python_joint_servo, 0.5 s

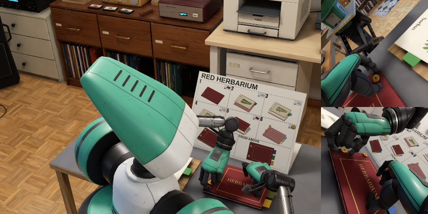R joints 49 21 -56 89 70 -46 -31, 503 100 26, 10 32 -94, 28 90 34, 30, tips 16 16 107, 16 78 108, 6 44 74, -10 40 66, -21 39 60. L joints 68 45 -71 92 102 -106 -117, 400 189 34, 0 0 -100, 97 26 0, 31, tips 15 -24 125, 23 -70 125, 6 -70 126, -10 -41 66, -21 -39 59. Torso joints 237. Base. Camera -330 -687 1131, 44 70 -56, 82 -57 -7
right.servo_j([0.849, 0.364, -0.978, 1.550, 1.229, -0.796, -0.544])
right.gripper.move(0.030)
right.move_thumb(0.016, 0.016, 0.107)
right.move_index(0.016, 0.078, 0.108)
right.move_middle(0.006, 0.044, 0.074)
right.move_ring(-0.010, 0.040, 0.066)
right.move_little(-0.021, 0.039, 0.060)
left.servo_j([1.190, 0.784, -1.241, 1.602, 1.780, -1.858, -2.045])
left.gripper.move(0.031)
left.move_thumb(0.015, -0.024, 0.125)
left.move_index(0.023, -0.070, 0.125)
left.move_middle(0.006, -0.070, 0.126)
left.move_ring(-0.010, -0.041, 0.066)
left.move_little(-0.021, -0.039, 0.059)
torso.move(0.237)
base.move(0.000, 0.000, 0.000)

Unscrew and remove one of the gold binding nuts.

right.servo_j([0.838, 0.364, -0.976, 1.542, 1.242, -0.783, -0.565])
right.move_middle(0.006, 0.044, 0.075)
right.move_little(-0.021, 0.039, 0.059)
left.servo_j([1.183, 0.790, -1.232, 1.606, 1.787, -1.840, -2.007])
left.gripper.move(0.016)
left.move_thumb(0.015, -0.032, 0.125)
left.move_index(0.023, -0.061, 0.125)
left.move_middle(0.006, -0.063, 0.126)
left.move_ring(-0.010, -0.040, 0.066)
